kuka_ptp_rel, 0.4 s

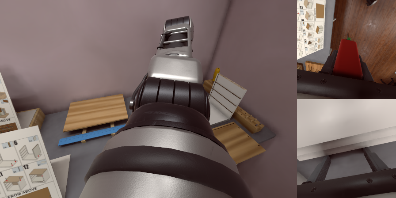R joints 3 102 -104 117 144 30 2, 13 -495 778, 10 -17 -98, 87 50 0, 80. L joints 126 25 -89 102 -63 101 -71, 369 71 1231, 15 8 -99, -50 86 0, 42. Torso joints 466. Base. Head -80 39. Camera 56 -84 1350, 14 -76 -63, -98 -18 0

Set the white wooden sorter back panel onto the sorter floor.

R: PTP_REL {A1 -1.37, A2 -1.77, A3 -1.85, A4 2.92, A5 -0.65, A6 5.54, A7 -0.31}
L: GRIP(31.7)
